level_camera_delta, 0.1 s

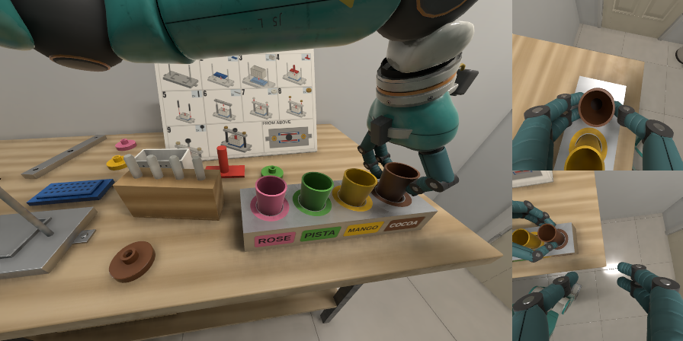R 349 80 126, -2 94 34, 100 0 6, 56, tips 0 -37 145, 12 36 147, -12 36 146. L 226 169 214, 44 89 14, 30 0 -95, 33, tips 0 25 145, 12 -25 146, -12 -25 146. Base. Head 21 36. Camera 255, 0 59 81, 100 0 0

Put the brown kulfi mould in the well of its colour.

R500500500500500500501t500500500i500501500m500500500 L500506500500500500485t500483494i500515496m500513496 B500500500 E500500
